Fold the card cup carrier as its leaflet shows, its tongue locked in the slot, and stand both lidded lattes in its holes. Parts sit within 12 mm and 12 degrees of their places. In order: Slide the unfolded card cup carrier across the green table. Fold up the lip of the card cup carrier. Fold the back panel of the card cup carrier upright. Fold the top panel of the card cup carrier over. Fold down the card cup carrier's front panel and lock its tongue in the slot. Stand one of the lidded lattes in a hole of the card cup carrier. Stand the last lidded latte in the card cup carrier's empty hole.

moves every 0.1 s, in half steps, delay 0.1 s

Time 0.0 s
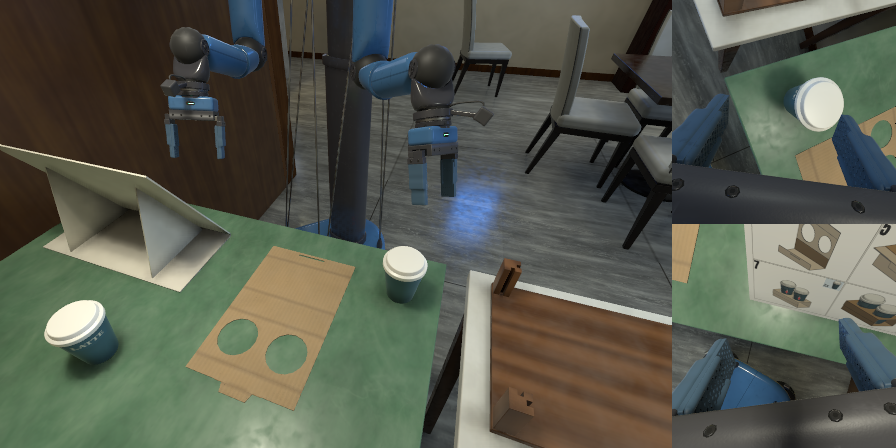C541 R419596420495591459401491494094e436563521 L547595375507588453428472437094e523564477

hold
B501501504
B503503514
B505505527
B508508540
B511510551
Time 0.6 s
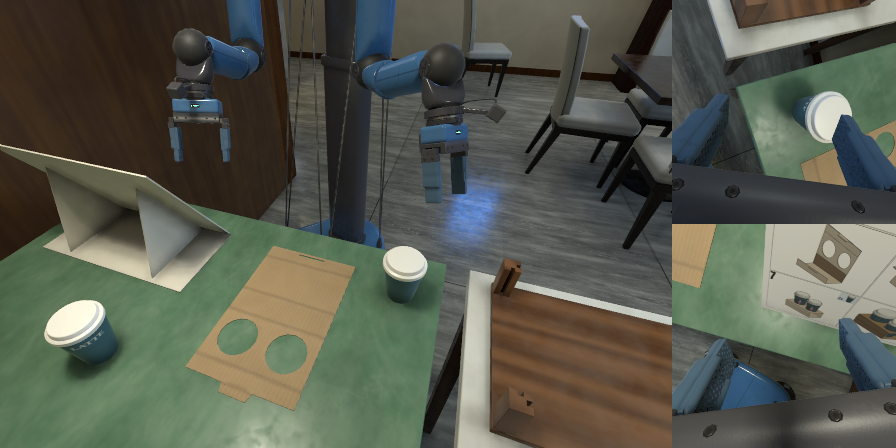C541 R425596415497591458401492488094e436563517 L556595376510588453432472433094e525564477

B512512561
B513514568
B514515572
B514515574
B514514573
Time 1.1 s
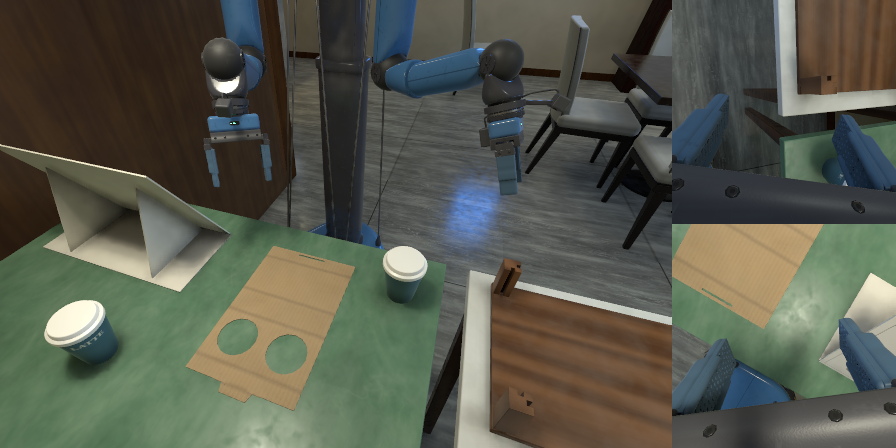C541 R456596390507591459407491464094e440563494 L592595386521588457450472418094e536564476

B513514569
B512512563
B511511554
B509508544
B506506531
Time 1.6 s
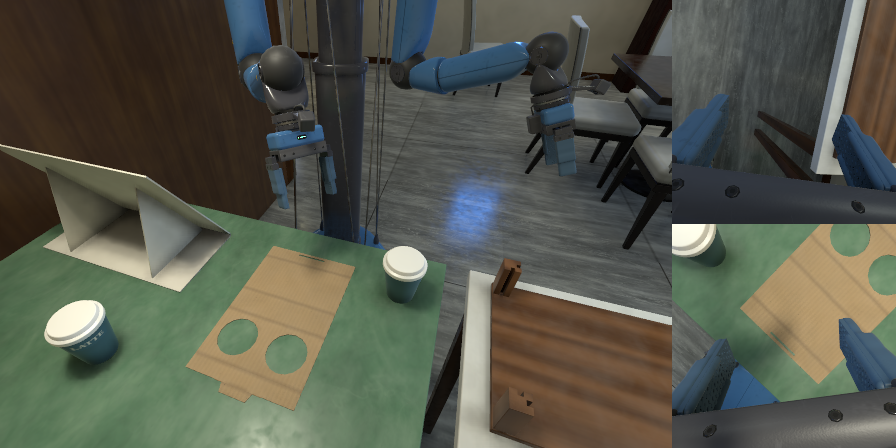C541 R490596376517591462418491443094e451563472 L623596403530588463471472409094e548564478

B503503517
R497498503
hold
hold
hold
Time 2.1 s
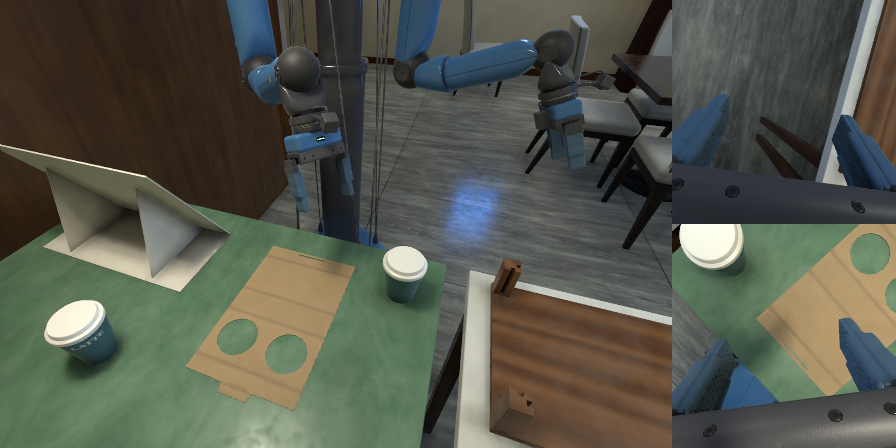C541 R496596374519591463421491440094e454563467 L628595408532588464475472407094e551564479

hold
hold
hold
hold
hold
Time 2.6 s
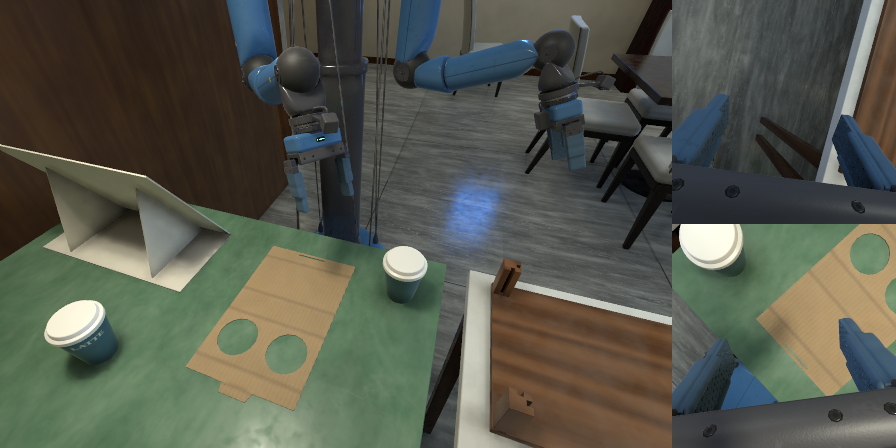C541 R496596374518591463421491440094e454563467 L628596407532588465475472407094e551564479

R500502500 L500502500
R500516500e500516500 L500516500e500516500
R500532500e500534500 L500532500e500534500
R500546500e499544502 L500546500e499544502
R500550500e499542502 L500550500e499542502
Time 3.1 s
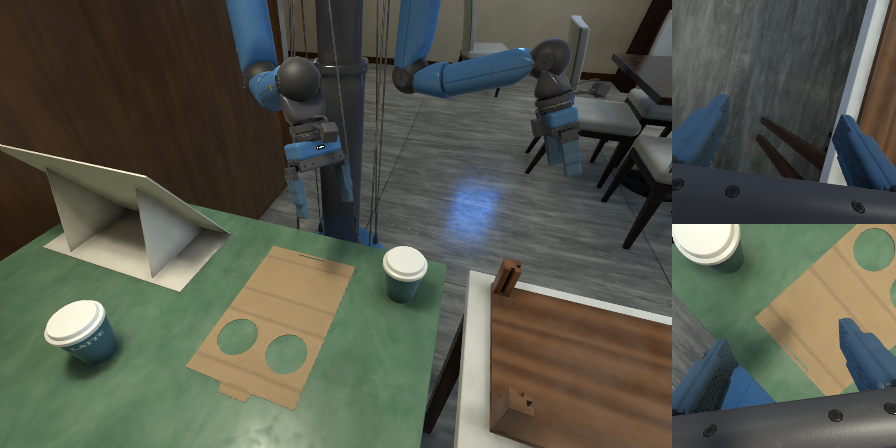C541 R496601374519591463421491440094e454567467 L628601408532588464475472407094e551568479

R500548500e499542502 L500548500e499540502
R500542500e500540500 L500542500e500540500
R500534500e500540500 L500536500e500540500
R500522500e502538496 L500524500e503538499
R500508500
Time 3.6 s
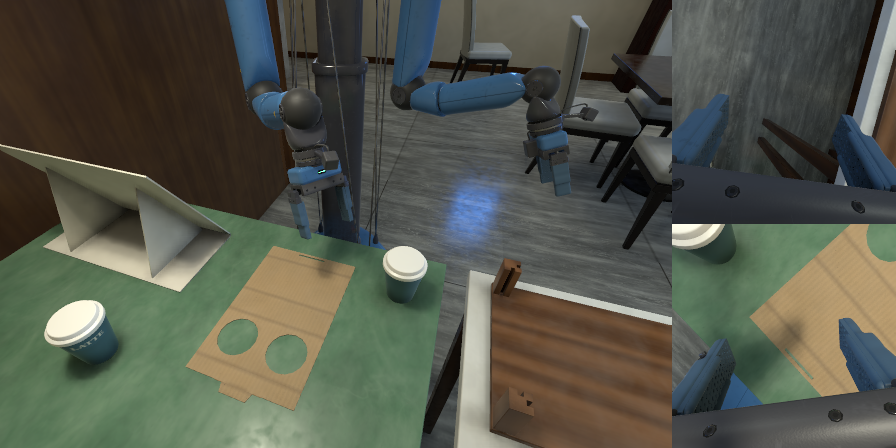C541 R496613374519591463421491440094e454578467 L628613407532588464475472407094e550579479

hold
hold
L499500502
hold
R499502497500500500460 L492502498498494504460
R496504489498500499460 L475504493497482512460
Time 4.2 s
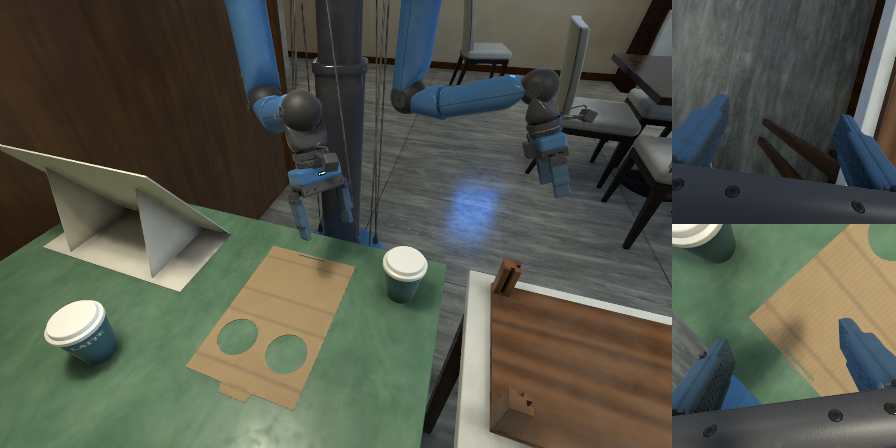C541 R496613374519591463421491440094e454581467 L628613408532588464475472407094e551582479

R493504481499502497460 L451508486494468522460
R491506472497502496500 L429510482489452533500
R488508464495502496500 L413514479489440539460
R486512463495502496460 L405516482489434543460
R485510460495502496470 L402514483488430545460
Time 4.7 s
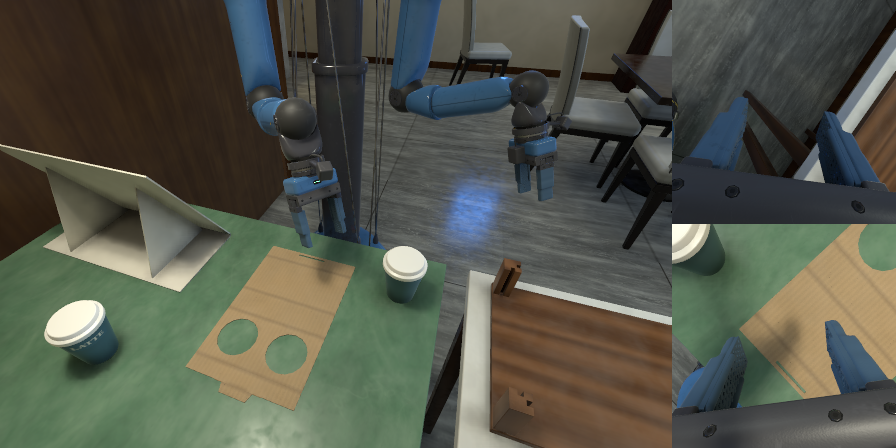C541 R494615368520590461420492441065e454580464 L613615404524592468517464408056e550582482

R486508458495504496500 L400514487490428546460
R487510461495504496500 L399516490491426547460
R487510461495502496500 L401516496494426546461
R485510460495502496500 L401514500496428547500
R485510460495502496500 L400514506500428547500
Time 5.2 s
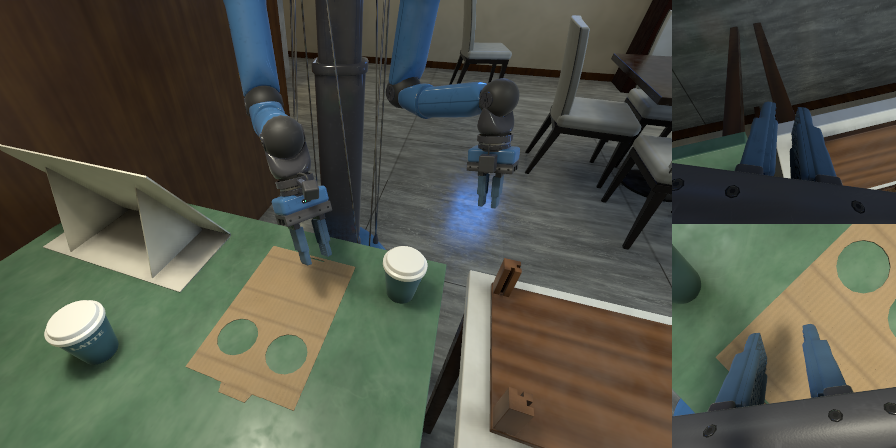C541 R490618357523587457418493443035e454579458 L586620401505595470582479447010e549581488

R485508460495502496500 L400512511502426547500
R487510461496502494500 L403512519507426547500
R488510459495502496500 L404512526509428548500
R485510460495504496500 L403512528513428548500
R487508461495504496500 L404512526516428547500
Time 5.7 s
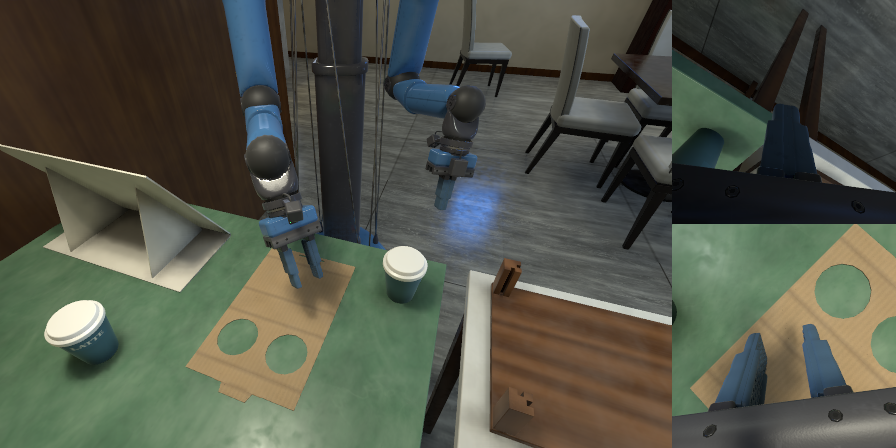C541 R486621346526584453417495445035e454577451 L559623405485594470597520514000e549579499

R487510461495502496500 L403512523521428545500
R486508458495502496500 L401512522523430546500
R485510460496502494500 L400512520525430545500
R485510460496502494500 L401512518529432547500
R487508461497502496500 L402512516530432545500
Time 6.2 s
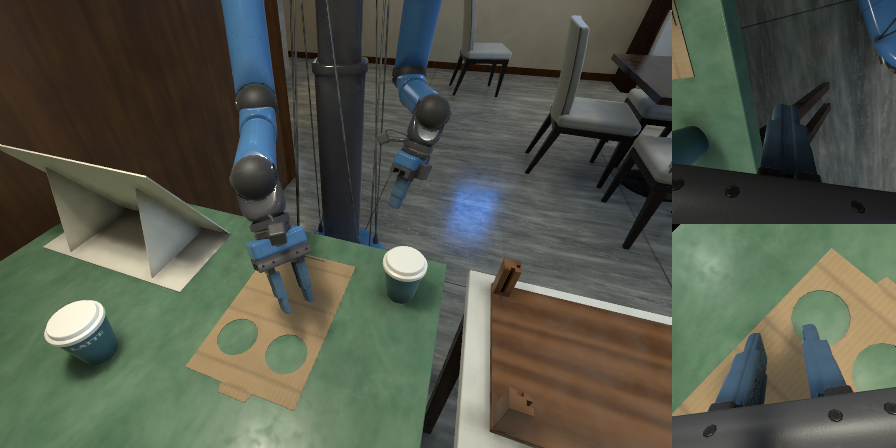C541 R483624335529581449415497447035e453574443 L533627411466590472552543574000e557576507

R487508461497502496500 L401512514532432546500
R485510460495502496500 L400510511534434546500
R487510461495504496500 L405508509534438545500
R487508465495502496500 L413508508532444541500
R491506472497502496500 L427506506526454534500
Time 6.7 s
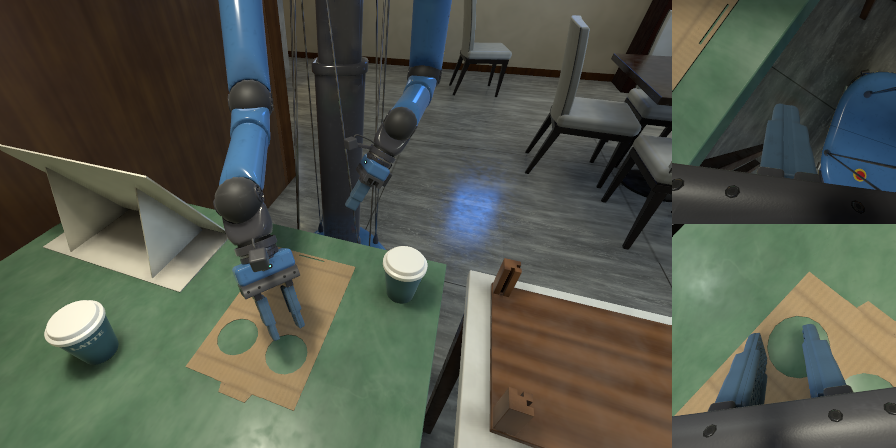C541 R479627323531578446414499449035e452569434 L506630414448581471481522596000e567576505

R494504480 L446504501519466525500
R497500488498500499500 L467502500512480517500
R497500496 L484500501505492509500
hold
hold
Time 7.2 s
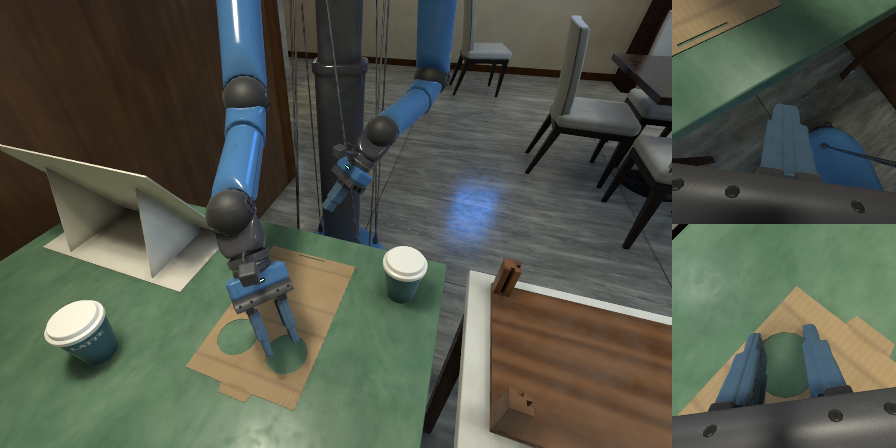C541 R478628318532577445414500449035e452565429 L493631415441574469453500588000e571577500

R501508503 L500500500500500500500
R502520505
R505530509500502500500
R505538509
R503538508
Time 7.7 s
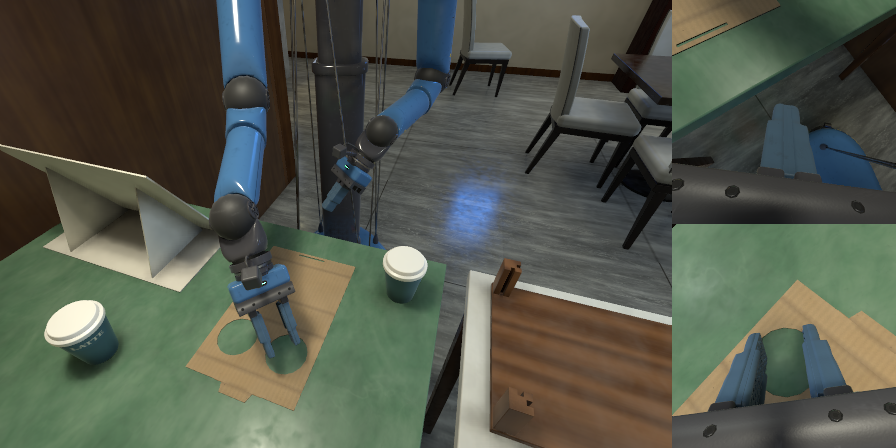C541 R478632320532577444413500450035e452566429 L493631415441574469453500588000e571577500

R502530505
R501522503
R500514500500500500524
hold
hold
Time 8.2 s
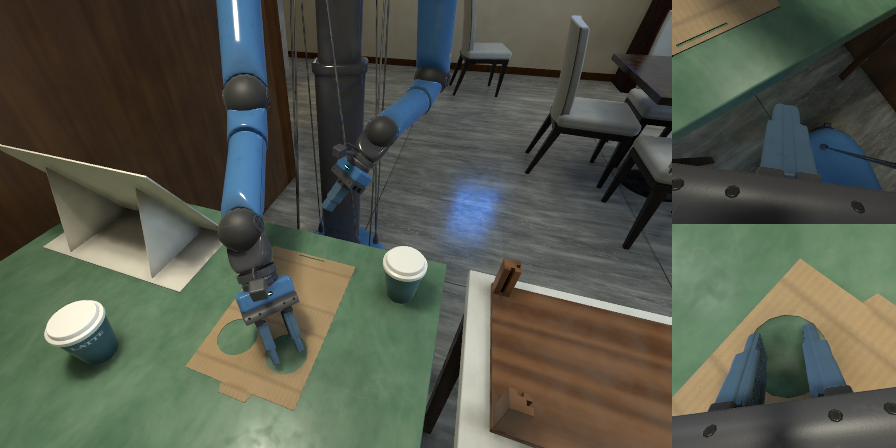C541 R478639321532577444413500450035e453564427 L493631415441574469453500588000e571577500

hold
hold
hold
hold
R501502507
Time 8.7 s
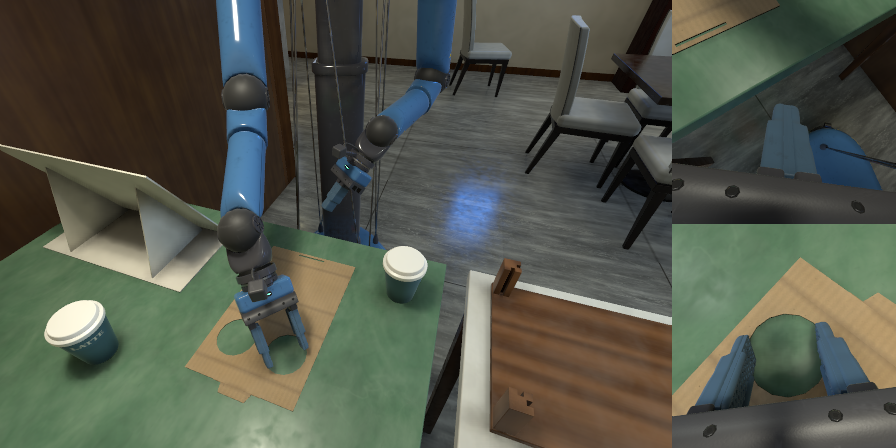C541 R478639321532577444413500450056e453564427 L493631415441574469453500588000e571577500

R502502514500498500500
R500502529500494500500
R499502544501492498500
R498502556503492499500
R498502565502490501500
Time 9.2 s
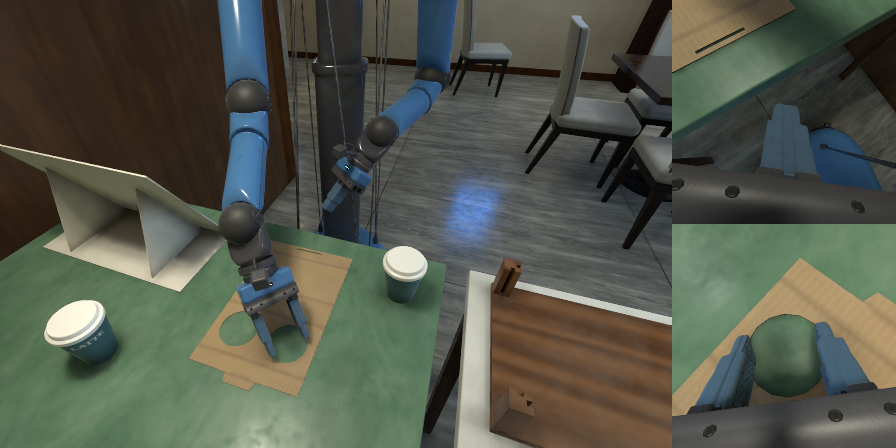C541 R478639327534576445415500447055e452569434 L493631415441574469453500588000e571577500

R497502567500490500500
R498502565500490500500
R497502558502490501500
R497502549500492500500
R499502535
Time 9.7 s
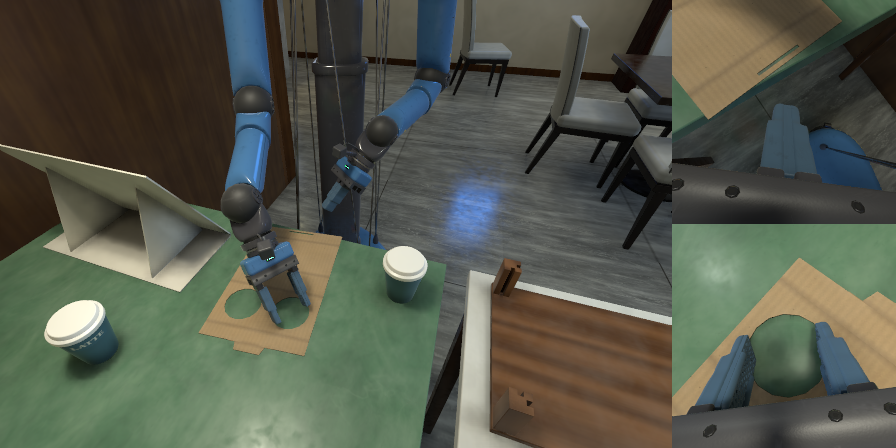C541 R478639344538576448420500440056e450577451 L493631415441574469453500588000e571577500

R499502522502496501490
R499502511502498501490
R500502504500500500490
hold
R498502499500500500493
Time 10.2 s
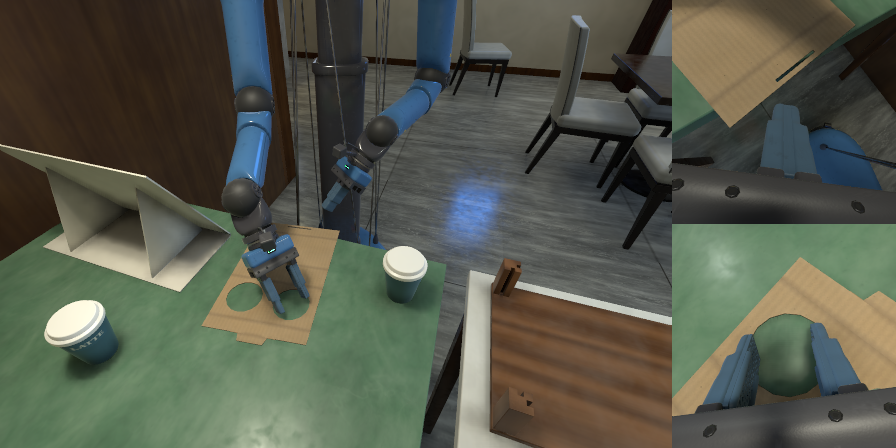C541 R478639348540576449421500438046e449578456 L493631415441574469453500588000e571577500

hold
hold
hold
R499498502502498501460
R500484513500492500500 L500504500
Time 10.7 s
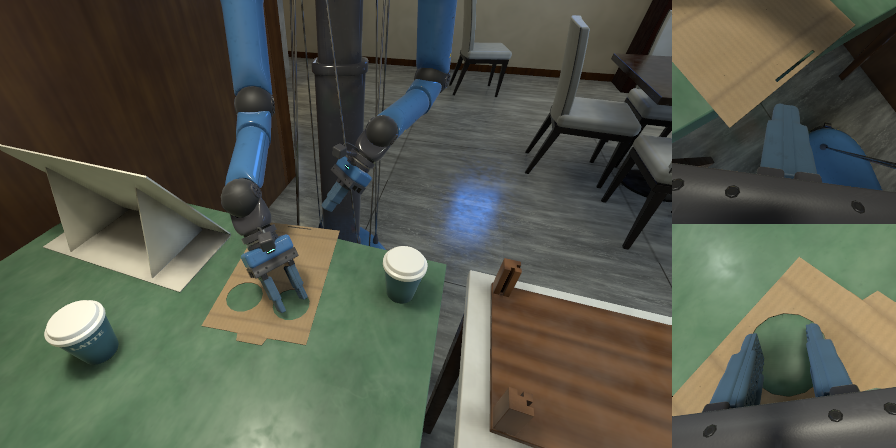C541 R478639348540576449421500438034e449578456 L493631415441574469453500588000e571577500

R502468529498484499500 L500510500
R504468557498470499500 L497514501
R505476579498456499500 L495518502
R505486593499448497500 L495522502
R505494597499446497500 L495522502
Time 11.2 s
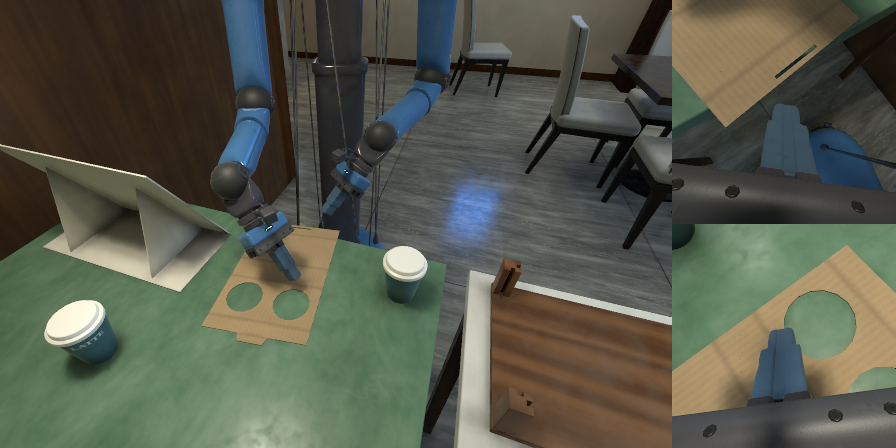C541 R479633362552576461441500419000e448580463 L493635415441574469453500588000e571577500

R504498590499448497500 L495520502
R502502580499454497500 L497518501
R503506561501468498500 L498514499
R502508538501478498500 L497508501
R501506518 L499504502
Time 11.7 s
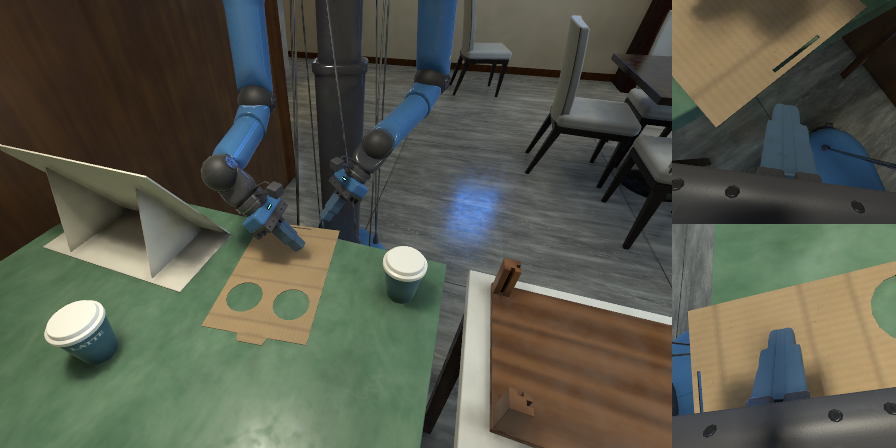C541 R480633383565575484476500403000e447582472 L492640416441574469453500588000e571578498

R499502506
hold
hold
R501508498 L499508497
R501516498500498500500 L499518493
R500522500 L497526488500498500500
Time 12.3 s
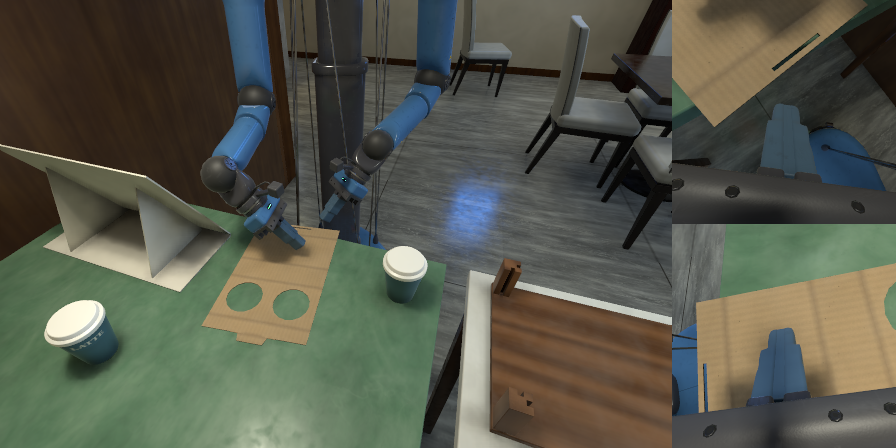C541 R480635385565574486479500402000e447582472 L492641416441574469453500588000e571578498

R500524500 L497530483
R500520500 L494524480
R500514500 L497512479
R500512500 L498492486
L497476492
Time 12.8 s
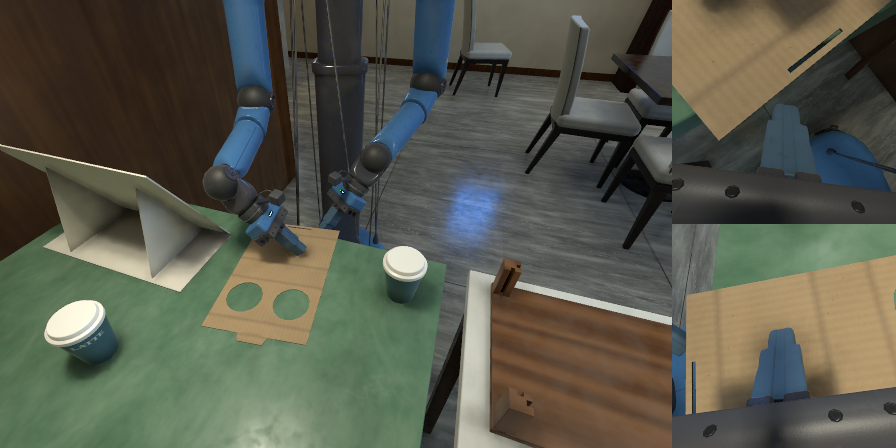C541 R480639385566574486480500402000e447581471 L490647411441574468453500588000e567579493

L499470488
L499470484
L495470473
L491472467
L490476460
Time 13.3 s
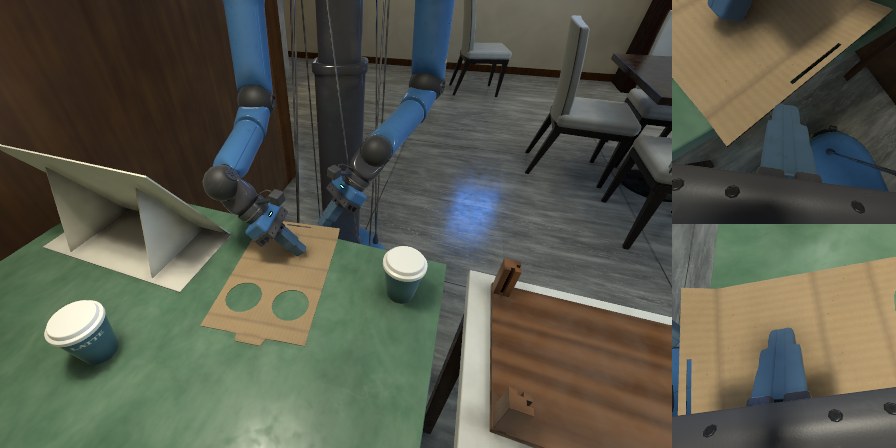C541 R480639384566574486480499402000e447582471 L490640408442575469453500588000e566580493

L489482457
L489488457
L489492457
L491494458
L492496461
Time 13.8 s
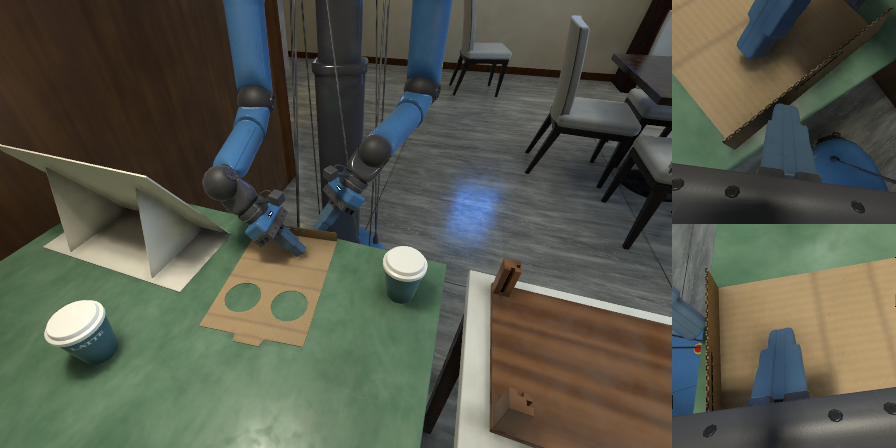C541 R480639384566574485480499402000e447582471 L488636399441575469453500588000e561581487

L494508471
L497518479
L496518485
L498514490
L499512493
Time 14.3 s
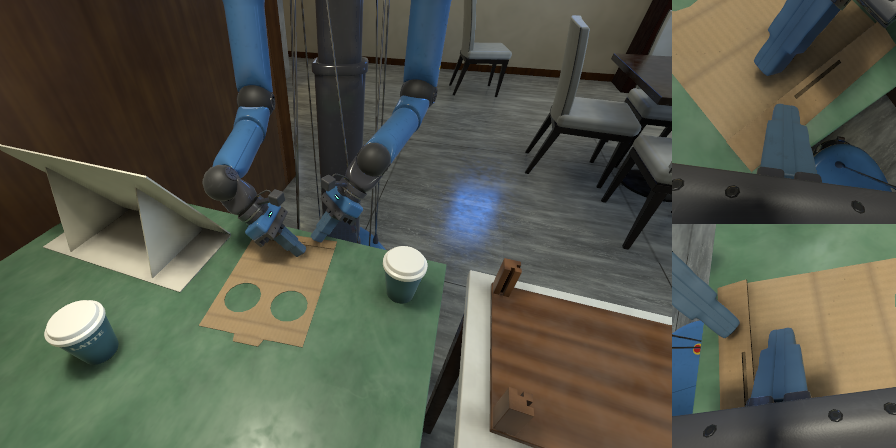C541 R480639384566574485480498402000e447581471 L487638394441575469453500588000e558582482

L498510495
L500504500
L502496505
L506486516
R500510504504500502534 L510482527
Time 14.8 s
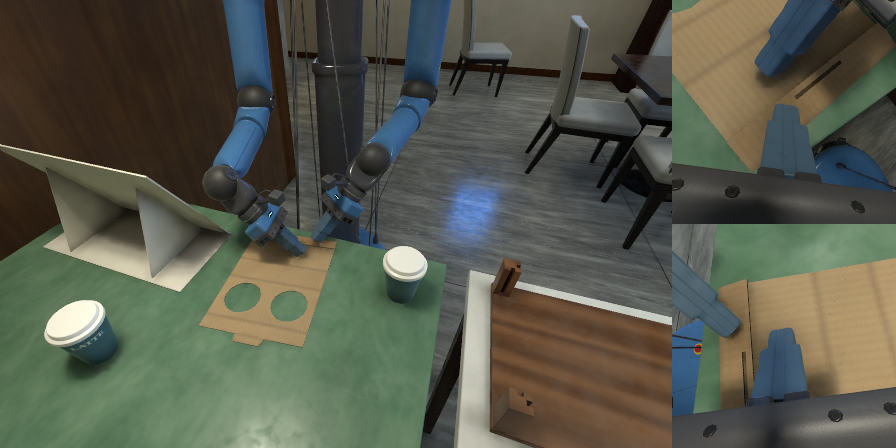C541 R480639384566574485480499402000e447582471 L487638394441574468452500588000e559582483

R499500506 L514482531
R499484511 L520482529
R496466518501500503500 L523478522
R491458529501500507500 L523472513
R488462545503500508500 L523468507
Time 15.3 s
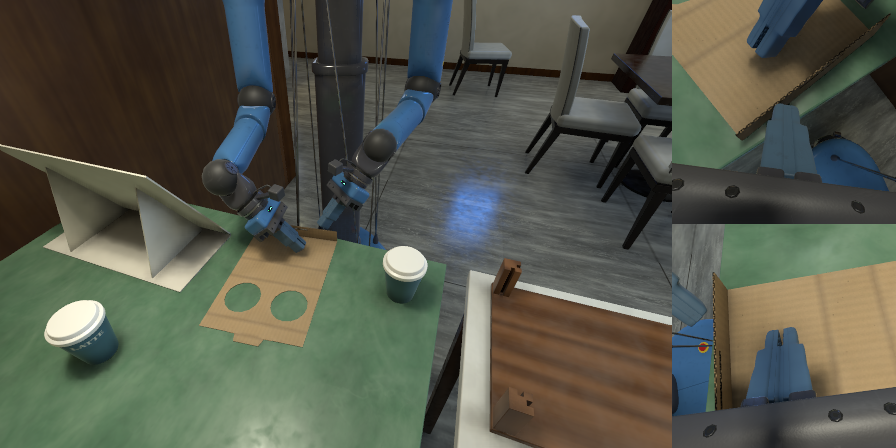C541 R479635386565575486480500402010e447582473 L492632401441574468452500588000e563581491

R486470553503500508500 L524466500
R486480553501500507500 L521470497
R487488547501498507500 L516474494
R490492535502498505500 L511480494
R493496523502500505500 L508488497
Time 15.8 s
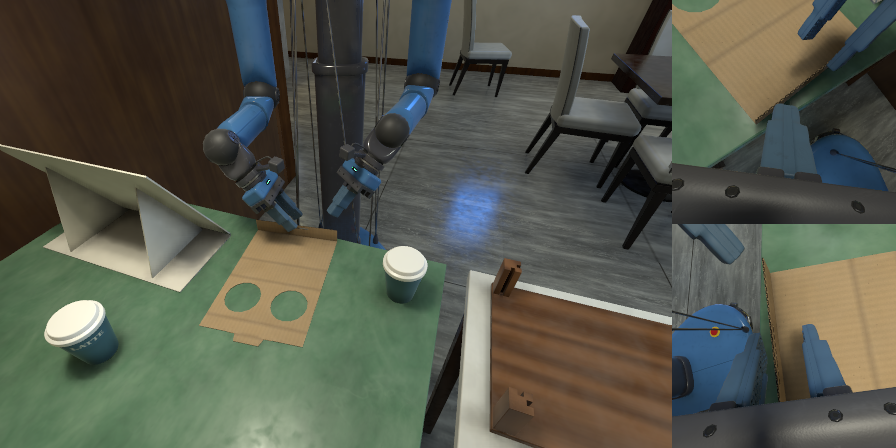C541 R475628399559580488480500402034e448582486 L498624401441574468452500588000e563580494

R497500512
hold
L500500500
hold
R500502500
R500508500
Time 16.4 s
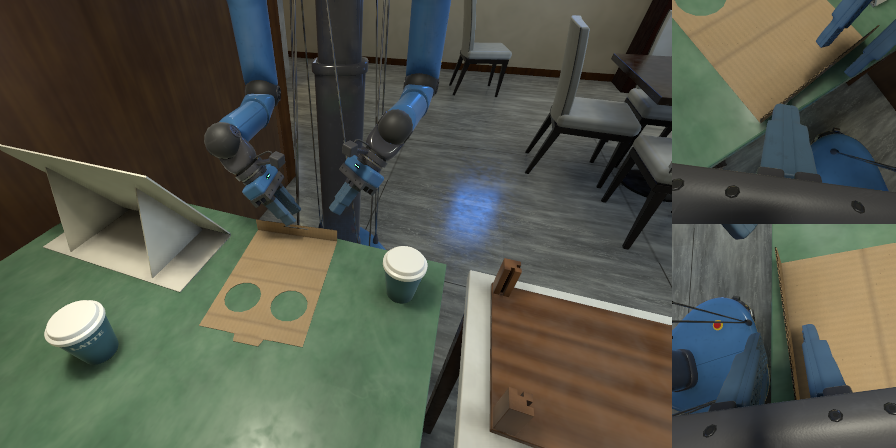C541 R475627402557581488480500402034e448582489 L499622401441574468452500588000e562580494

R501516498500502500500
R502524496500504500500
R501530498
R499532497
R499530497
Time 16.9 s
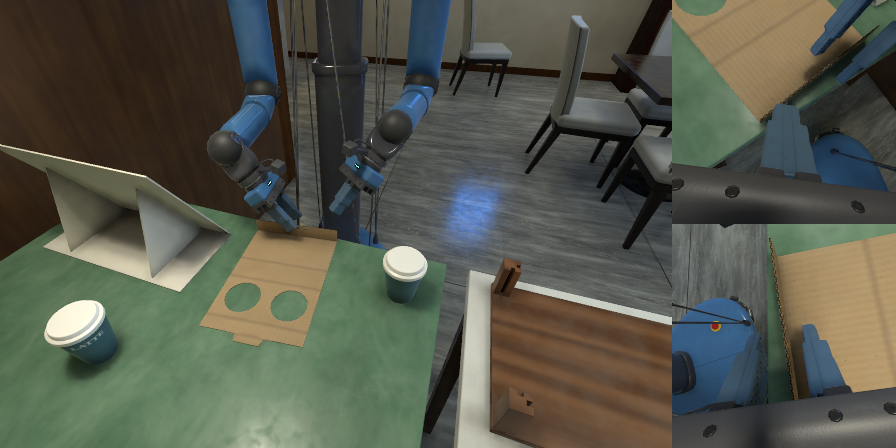C541 R475632402557581487478500402034e448582489 L499622401441574468452500588000e562580494

R500522500500502500500
R500514500500502500466
hold
hold
hold
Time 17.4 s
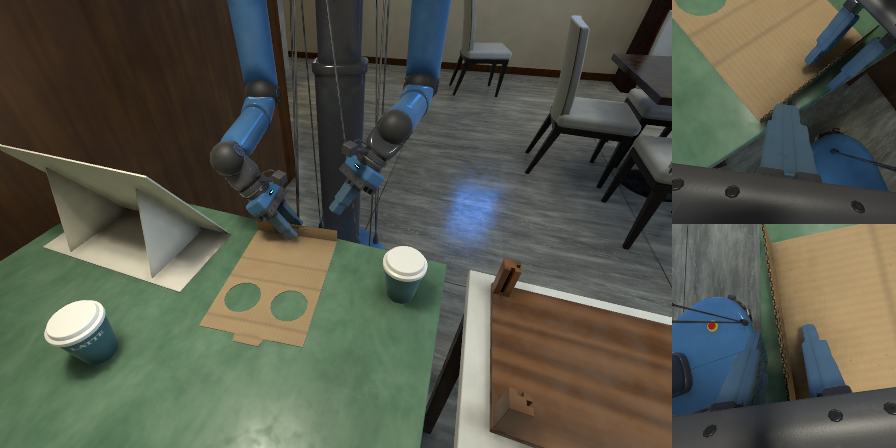C541 R475638402557581487477500403028e448582488 L499622401441574468452500588000e562580494

hold
hold
R499500502497500501500 L501498498502500501540
R501496503490500502500 L501492489505502504540
R501490503480500504500 L501484478507506508540
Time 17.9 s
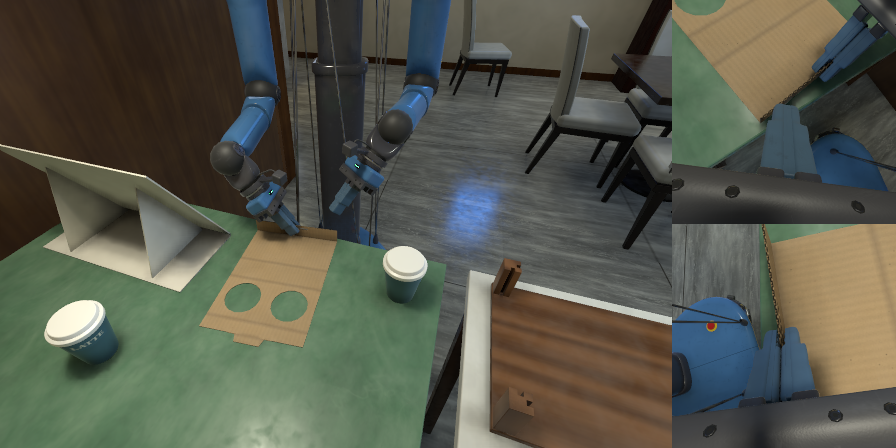C541 R475638402557581486477499403005e448582489 L499622401441574469452500588000e562580494

R501486503471500506500 L504476469512510512540
R501484503464500507500 L503468460515512516540
R501484503458500509500 L502464453518512519531
R500486504456500510500 L501460450519514520500
R500486504454500509500 L501460450520514518500
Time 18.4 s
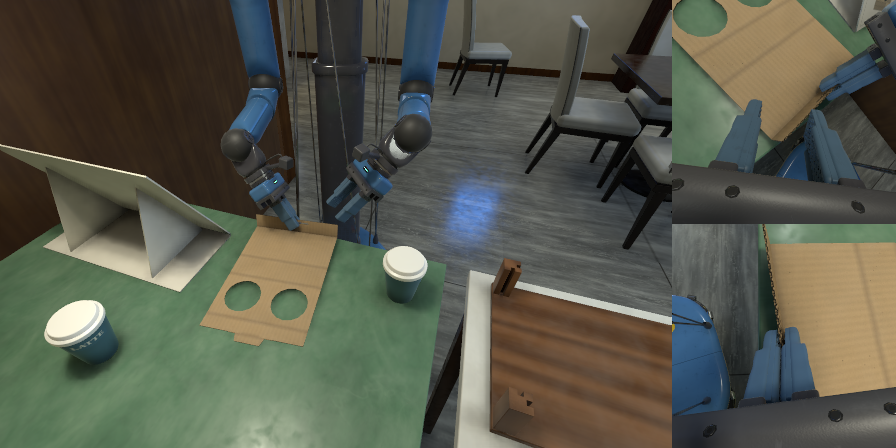C541 R475634402552577464479471407005e448580503 L499615392430569483461483591048e556582480

R501486503454500509500 L500460452518514517500
R501488503454500509500 L499458451518514519500
R501488503454500509500 L497458450519514520500
R501488503454500509500 L496458452519514520500
R501490503456500510500 L495458454518514519500
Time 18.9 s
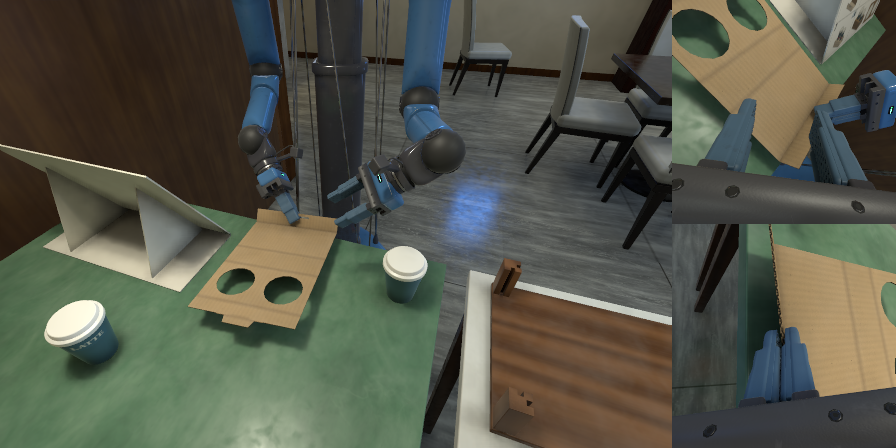C541 R475631403546559434484432428005e446574519 L499604378417556505479461590050e554580454

R499492502463500509500 L496464461515512516500
R499496502471500506500 L495472469512510512500
R500496500473500505500 L495476473511508510500
R500496500473500505500 L495474473511506510500
R500496500475500506500 L495476473510506511500
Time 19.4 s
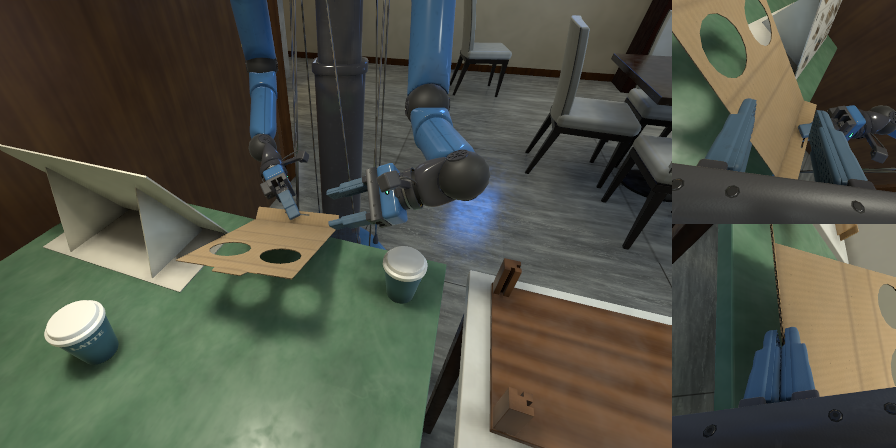C541 R475629404542538417490412454005e443572524 L498595368412542521495447585050e553573435

R500496500477500507500 L494478475510508511500
R500496500476498504500 L496478476509508509500
R499498497473498505500 L493476472510508511500
R499498497468498507500 L491470467514510513500
R499500497471500506500 L493472468512508512500
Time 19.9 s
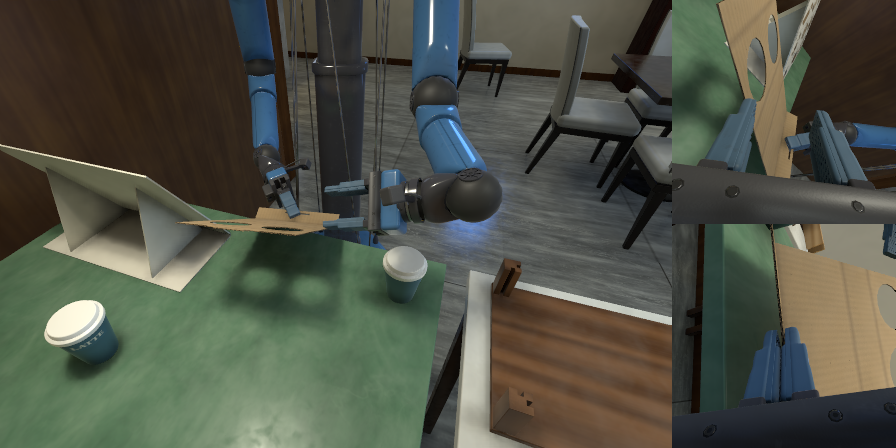C541 R475629404541520411495403476005e442573522 L496588360410530531507439579050e553565422

R495500496478500505500 L495478478507506508500
R496500498487500505500 L497488488505504504500
hold
R502498501 L499498502
hold
